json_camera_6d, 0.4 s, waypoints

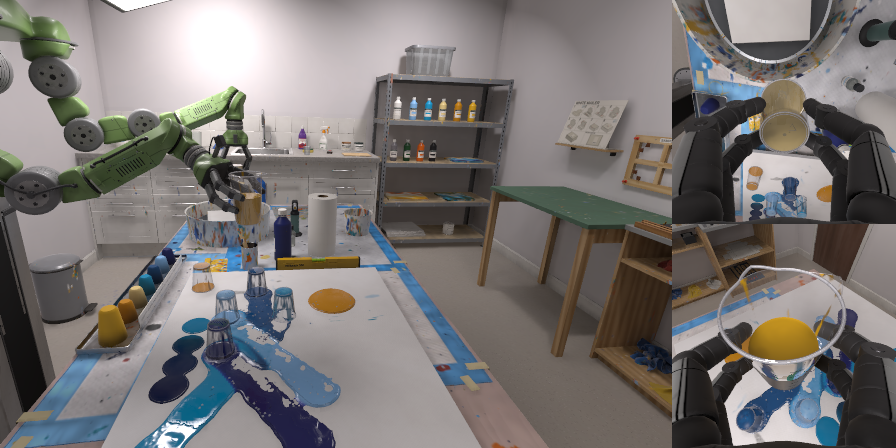R -208 -58 853, 77 61 -18, -41 27 -87, 58, tips 18 -38 147, 18 36 146, -18 37 146, -18 -38 146. L -378 -206 1388, -4 95 31, 96 -4 26, 35, tips 18 25 146, 18 -25 146, -18 -23 146, -18 23 147. Base. Camera 559, 3 -95 -31
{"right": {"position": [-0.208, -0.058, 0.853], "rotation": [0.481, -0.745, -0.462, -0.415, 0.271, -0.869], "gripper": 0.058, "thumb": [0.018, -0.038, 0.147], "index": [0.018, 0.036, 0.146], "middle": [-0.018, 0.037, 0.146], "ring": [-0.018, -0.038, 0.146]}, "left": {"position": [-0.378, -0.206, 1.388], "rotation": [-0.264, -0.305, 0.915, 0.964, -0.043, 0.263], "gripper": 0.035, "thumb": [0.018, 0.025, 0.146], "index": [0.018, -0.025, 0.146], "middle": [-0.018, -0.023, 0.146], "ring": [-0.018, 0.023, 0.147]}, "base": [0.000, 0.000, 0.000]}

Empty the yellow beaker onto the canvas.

{"right": {"position": [-0.209, -0.059, 0.852], "rotation": [0.492, -0.741, -0.458, -0.409, 0.268, -0.873], "gripper": 0.044, "thumb": [0.018, -0.029, 0.146], "index": [0.018, 0.023, 0.145], "middle": [-0.018, 0.023, 0.144], "ring": [-0.018, -0.024, 0.144]}, "left": {"position": [-0.379, -0.207, 1.386], "rotation": [-0.264, -0.303, 0.916, 0.964, -0.045, 0.263], "gripper": 0.019, "thumb": [0.019, 0.018, 0.144], "index": [0.019, -0.016, 0.144], "middle": [-0.017, -0.014, 0.144], "ring": [-0.017, 0.016, 0.145]}, "base": [0.007, -0.068, -0.113]}
